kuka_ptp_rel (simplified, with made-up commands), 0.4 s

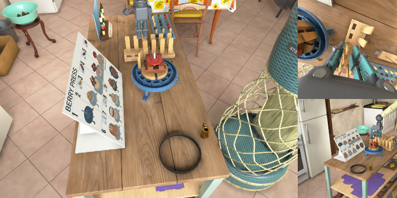R joints 149 46 9 110 -59 -53 36, 664 -447 165, 1 0 -100, -18 -98 0, 25. Torso joints 645. Base. Camera 909 414 726, -19 -61 -77, -95 32 -1

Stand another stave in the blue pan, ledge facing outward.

PTP_REL {A1 -0.61, A2 0.06, A3 -0.92, A4 0.23, A5 -0.67, A6 1.63, A7 1.33}
